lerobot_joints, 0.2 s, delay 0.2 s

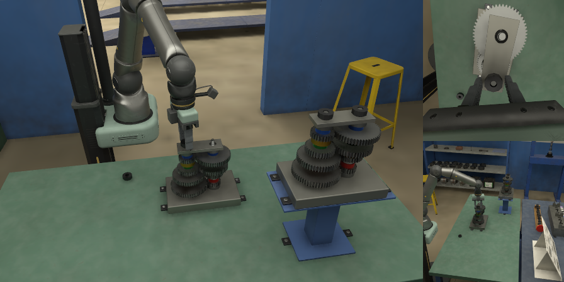R joints 59 21 -12 96 5 63 -86, 225 -473 214, 0 0 -100, 24 -97 0, 42. Torso joints 477. Base. Camera 170 -1362 797, 12 83 -55, 99 -16 -2
{"j1.pos": 59.5, "j2.pos": 21.1, "j3.pos": -11.7, "j4.pos": 96.4, "j5.pos": 4.7, "j6.pos": 62.9, "j7.pos": -86.2, "grip.pos": 38, "t1.pos": 476.5, "forward.pos": 0.0, "left.pos": 0.0, "turn_left.pos": 0.0}

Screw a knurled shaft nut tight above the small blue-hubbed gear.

{"j1.pos": 66.3, "j2.pos": 20.9, "j3.pos": -2.9, "j4.pos": 96.3, "j5.pos": 1.2, "j6.pos": 62.8, "j7.pos": -132.2, "grip.pos": 38, "t1.pos": 476.5, "forward.pos": 0.1, "left.pos": 0.0, "turn_left.pos": 0.0}
